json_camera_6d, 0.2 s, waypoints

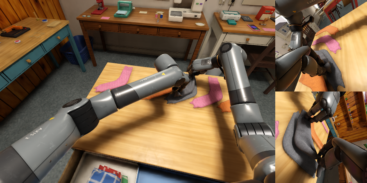R 325 -103 753, 1 29 96, -98 -18 6, 0, tips 17 40 122, 24 57 124, 6 53 123, -14 43 56. L 211 -8 672, 0 58 81, -93 31 -22, 0, tips 16 -36 125, 24 -52 125, 6 -50 126, -14 -43 56. Base. Head -7 49. Camera 679, 0 -66 -75
{"right": {"position": [0.325, -0.103, 0.753], "rotation": [-0.191, 0.940, -0.284, -0.981, -0.181, 0.061], "gripper": 0.000, "thumb": [0.017, 0.040, 0.122], "index": [0.024, 0.057, 0.124], "middle": [0.006, 0.053, 0.123], "ring": [-0.014, 0.043, 0.056]}, "left": {"position": [0.211, -0.008, 0.672], "rotation": [0.380, 0.753, -0.538, -0.925, 0.306, -0.225], "gripper": 0.000, "thumb": [0.016, -0.036, 0.125], "index": [0.024, -0.052, 0.125], "middle": [0.006, -0.050, 0.126], "ring": [-0.014, -0.043, 0.056]}, "base": [0.000, 0.000, 0.000], "head": [-0.122, 0.850]}

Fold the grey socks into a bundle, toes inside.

{"right": {"position": [0.330, -0.101, 0.754], "rotation": [-0.191, 0.939, -0.286, -0.982, -0.181, 0.062], "gripper": 0.000, "thumb": [0.018, 0.045, 0.120], "index": [0.024, 0.051, 0.122], "middle": [0.006, 0.052, 0.122], "ring": [-0.013, 0.043, 0.056]}, "left": {"position": [0.215, -0.006, 0.672], "rotation": [0.380, 0.752, -0.538, -0.925, 0.308, -0.222], "gripper": 0.000, "thumb": [0.018, -0.052, 0.120], "index": [0.023, -0.042, 0.122], "middle": [0.006, -0.042, 0.122], "ring": [-0.013, -0.042, 0.056]}, "base": [0.000, 0.000, 0.000], "head": [-0.122, 0.851]}
